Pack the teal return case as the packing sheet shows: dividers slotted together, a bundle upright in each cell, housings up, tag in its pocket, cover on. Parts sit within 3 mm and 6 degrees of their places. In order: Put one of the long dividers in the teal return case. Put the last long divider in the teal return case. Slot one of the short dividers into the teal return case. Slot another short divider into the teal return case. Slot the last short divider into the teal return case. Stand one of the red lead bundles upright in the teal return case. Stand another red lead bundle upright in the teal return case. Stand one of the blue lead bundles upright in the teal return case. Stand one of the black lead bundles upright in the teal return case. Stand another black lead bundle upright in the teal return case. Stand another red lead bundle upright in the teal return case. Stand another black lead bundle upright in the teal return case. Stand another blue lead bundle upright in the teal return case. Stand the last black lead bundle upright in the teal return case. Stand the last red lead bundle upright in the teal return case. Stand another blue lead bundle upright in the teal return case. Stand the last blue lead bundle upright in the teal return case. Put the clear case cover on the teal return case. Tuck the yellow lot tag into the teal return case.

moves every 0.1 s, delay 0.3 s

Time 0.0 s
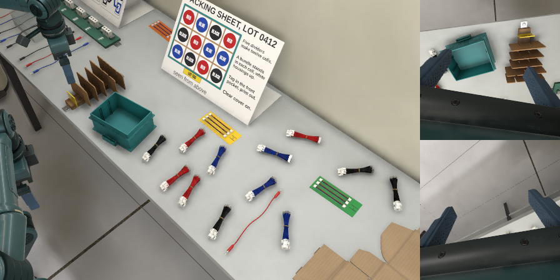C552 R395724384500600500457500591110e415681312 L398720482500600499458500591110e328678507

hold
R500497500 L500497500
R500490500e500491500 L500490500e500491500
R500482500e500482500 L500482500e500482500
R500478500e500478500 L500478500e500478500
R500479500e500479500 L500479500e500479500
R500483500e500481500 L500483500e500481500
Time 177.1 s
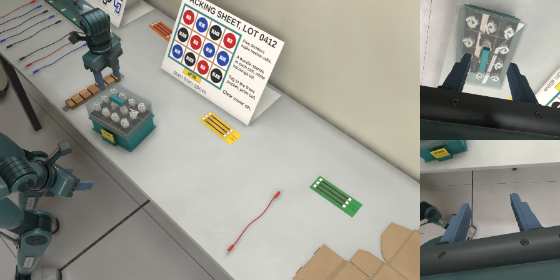C552 R419738400531581549583501444059e343689325 L426738487500600501556500583055e373686543

Re500500500 L480490522
L491495510
hold
hold
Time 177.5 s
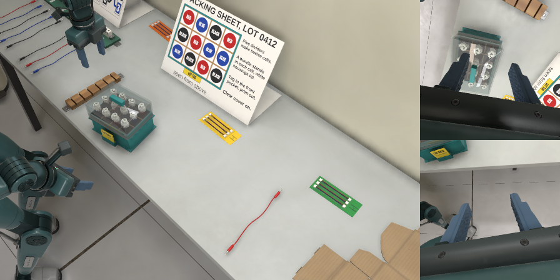C552 R419739400531581549583501444059e343690325 L412727502500600500556500583060e363682559

hold
hold
hold
hold
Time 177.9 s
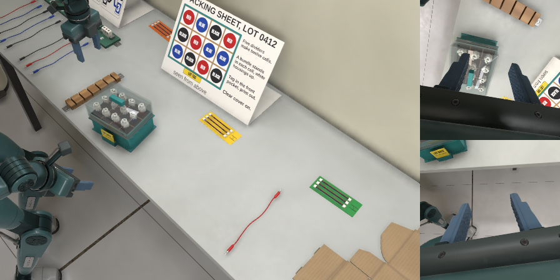C552 R419739400531581549583501444059e343689325 L410726505499600500556500583060e361681561

hold
hold
hold
hold
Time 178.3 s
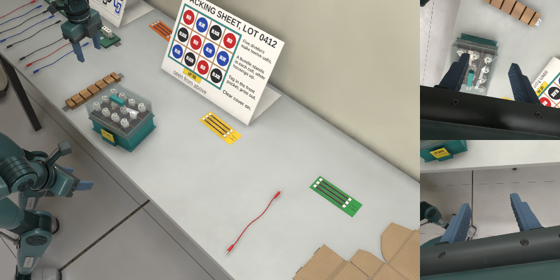C552 R419739400531582549583501444059e343689325 L410726505499600500556500583060e362681561

hold
hold
hold
hold
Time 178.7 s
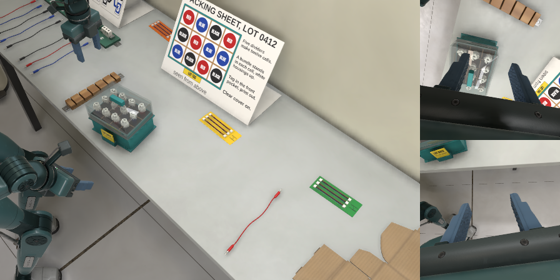C552 R419739400531582549583501444059e343689325 L410726505499600500556500583060e362681561

done
